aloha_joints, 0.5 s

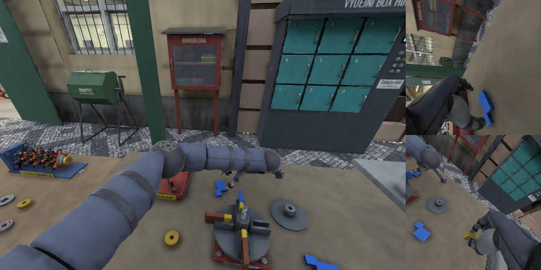R joints 95 81 -66 121 -92 82 -150, 451 -331 1054, 0 0 -100, 98 20 0, 0, tips 15 38 124, 17 58 125, 7 45 63, -10 43 56, -22 42 51. L joints 90 3 -104 64 56 -106 73, 618 109 866, -27 51 -81, -89 -46 0, 46, tips 15 -5 124, 15 -88 126, 6 -43 74, -10 -40 66, -21 -39 60. Torso joints 602. Base. Camera 136 31 1340, 82 30 -48, 34 -94 0
[1.571, 0.056, -1.809, 1.109, 0.970, -1.858, 1.277, 0.48, 0.015, -0.005, 0.124, 0.015, -0.088, 0.126, 0.006, -0.043, 0.074, -0.010, -0.040, 0.066, -0.021, -0.039, 0.060, 1.661, 1.416, -1.147, 2.120, -1.603, 1.439, -2.627, 0.00, 0.015, 0.038, 0.124, 0.017, 0.058, 0.125, 0.007, 0.045, 0.063, -0.010, 0.043, 0.056, -0.022, 0.042, 0.051, 0.602, 0.000, 0.000, 0.000]

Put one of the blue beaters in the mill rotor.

[1.527, 0.041, -1.841, 1.079, 0.958, -1.814, 1.301, 0.36, 0.015, -0.016, 0.124, 0.015, -0.078, 0.126, 0.006, -0.044, 0.074, -0.010, -0.041, 0.065, -0.021, -0.039, 0.060, 1.656, 1.420, -1.150, 2.125, -1.606, 1.431, -2.626, 0.00, 0.021, 0.063, 0.113, 0.021, 0.031, 0.112, 0.007, 0.045, 0.063, -0.010, 0.043, 0.056, -0.022, 0.042, 0.051, 0.604, 0.000, 0.000, 0.000]
